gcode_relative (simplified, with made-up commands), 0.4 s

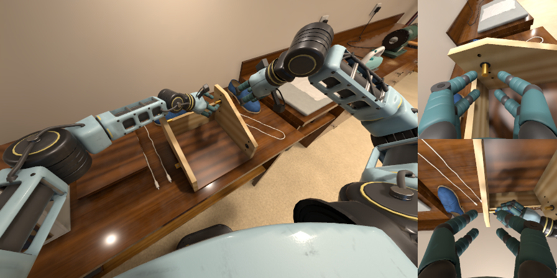R 474 -264 299, 56 10 -82, -16 99 1, 31, tips 19 -24 131, 19 24 131, -19 24 131, -19 -24 131. L 605 -180 182, 38 -76 -53, -92 -23 -32, 33, tips 18 25 131, 19 -24 130, -19 -21 130, -19 20 130. Base. Camera 125 -24 591, 58 -17 -80, -29 -96 0

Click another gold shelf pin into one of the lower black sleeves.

T1 G91 G1 X-0.1 Y0.4 Z0.2 A0.0 B0.0 C0.0 S31.2
T2 G91 G1 X-42.9 Y56.0 Z42.8 A-3.0 B13.9 C9.9 S32.8
T2 M100 (middle) 0.0 -1.1 0.5
